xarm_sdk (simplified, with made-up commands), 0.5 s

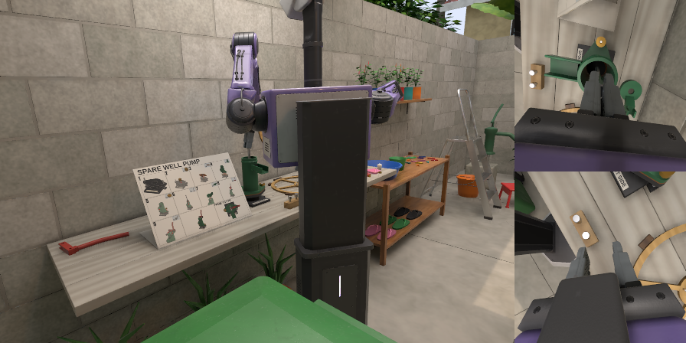R 381 -57 959, -11 49 -87, 98 21 0, 36. L 453 179 1080, -14 22 -96, 85 53 0, 8. Base. Camera -929 364 1282, 96 -16 -23, -17 -98 -5
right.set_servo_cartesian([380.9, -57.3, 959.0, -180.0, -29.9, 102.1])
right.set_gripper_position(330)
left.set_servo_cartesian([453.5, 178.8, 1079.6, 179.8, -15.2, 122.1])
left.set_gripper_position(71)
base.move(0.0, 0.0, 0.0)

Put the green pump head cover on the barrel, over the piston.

right.set_servo_cartesian([380.9, -57.2, 959.0, -180.0, -29.9, 102.1])
left.set_servo_cartesian([453.8, 178.7, 1083.3, 179.8, -14.7, 121.5])
left.set_gripper_position(270)
